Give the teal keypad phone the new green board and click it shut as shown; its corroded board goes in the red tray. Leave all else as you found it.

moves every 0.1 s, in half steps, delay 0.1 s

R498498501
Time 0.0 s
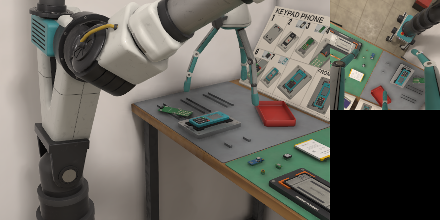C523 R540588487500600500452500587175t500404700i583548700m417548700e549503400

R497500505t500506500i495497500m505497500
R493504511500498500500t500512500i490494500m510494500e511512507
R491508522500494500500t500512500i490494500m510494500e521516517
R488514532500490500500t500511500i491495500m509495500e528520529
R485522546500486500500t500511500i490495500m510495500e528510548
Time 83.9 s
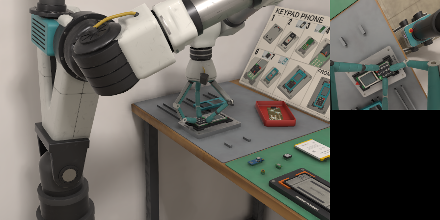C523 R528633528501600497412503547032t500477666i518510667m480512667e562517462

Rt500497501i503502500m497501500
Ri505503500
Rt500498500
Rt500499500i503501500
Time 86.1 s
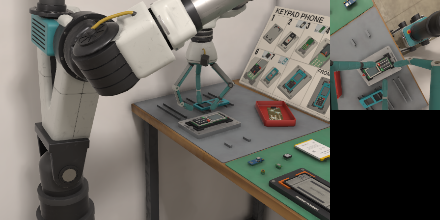C523 R528621528501600497412502547068t500459682i535520681m465520681e561512457

Rt500472506
Rt500486500i512507500
Rm498501499
hold
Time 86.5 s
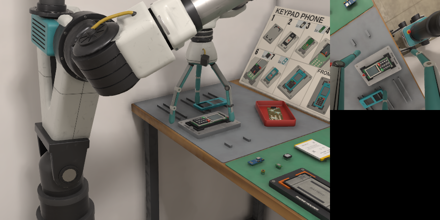C523 R528621528501600497412502547174t500409700i582548700m418547700e561512457

R498498501t500502500i497499500m502499500
R499498506t500509500i493496500m507496500
R499496512t500511500i490494500m510494500
R499496520t500511499i491495499m509495499
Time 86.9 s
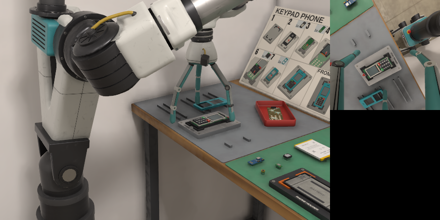C523 R528621529501600497412502547166t500411700i578545700m423544700e561512457

R499496529t500511500i491495500m510495500
R501496537t500511500i491494500m510494500
R504496546t500512500i490494500m511494500
R506496555502500500500t500511500i491494500m510494500
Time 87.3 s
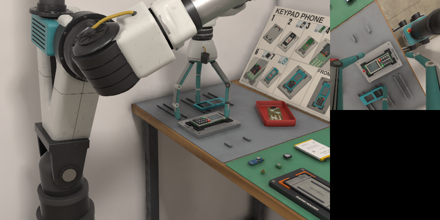C523 R529621533501600497412503547135t500426700i565537700m436537700e560512460

R506496563t500511500i490495500m510494500
R508494572t500512500i490494500m511494500
R508494578502500500500t500511500i490495500m510494500
R509494582504500501500t500511500i490494500m510494500
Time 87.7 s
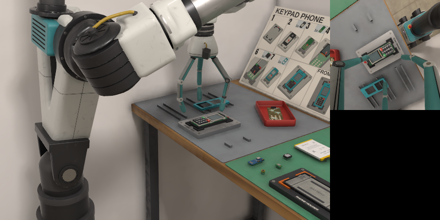C523 R530620543501600497412502547104t500442700i552530700m450529699e559514467

R509496582t500512500i490494500m510494500
R507498576t500512500i490494500m510494500
R508498572504500499500t500510500i490494500m509495500
R506502561t500505500i496498500m504498500e484512541
